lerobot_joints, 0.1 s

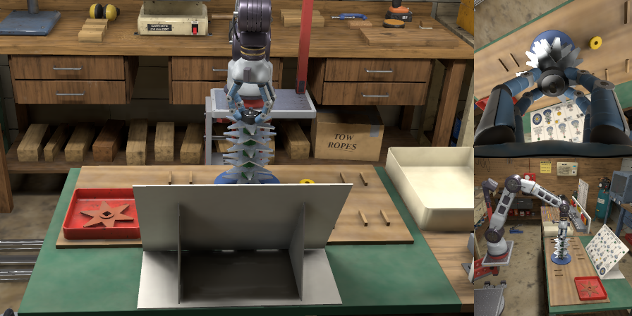R joints 5 21 99 0 60 -74, 810 -48 230, 0 0 -100, 36 93 1, 35, tips 19 -25 146, 18 26 146, -18 25 146, -18 -25 146. Torso joints 422. Base. Camera 2215 -193 844, -88 7 -47, 6 100 3
{"j1.pos": 5.2, "j2.pos": 20.8, "j3.pos": 99.0, "j4.pos": 0.3, "j5.pos": 60.0, "j6.pos": -74.3, "grip.pos": 28, "thumb_x.pos": 18.9, "thumb_y.pos": -25.1, "thumb_z.pos": 146.2, "index_x.pos": 18.4, "index_y.pos": 25.6, "index_z.pos": 145.9, "middle_x.pos": -18.4, "middle_y.pos": 25.1, "middle_z.pos": 146.3, "ring_x.pos": -18.4, "ring_y.pos": -24.8, "ring_z.pos": 145.9, "t1.pos": 421.8, "forward.pos": 0.0, "left.pos": 0.0, "turn_left.pos": 0.0}

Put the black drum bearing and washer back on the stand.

{"j1.pos": 5.2, "j2.pos": 21.0, "j3.pos": 99.1, "j4.pos": 0.1, "j5.pos": 59.7, "j6.pos": -73.4, "grip.pos": 16, "thumb_x.pos": 17.9, "thumb_y.pos": -21.1, "thumb_z.pos": 145.2, "index_x.pos": 19.4, "index_y.pos": 19.6, "index_z.pos": 144.9, "middle_x.pos": -17.4, "middle_y.pos": 17.1, "middle_z.pos": 144.4, "ring_x.pos": -17.4, "ring_y.pos": -17.8, "ring_z.pos": 144.9, "t1.pos": 421.8, "forward.pos": 0.0, "left.pos": 0.0, "turn_left.pos": 0.0}
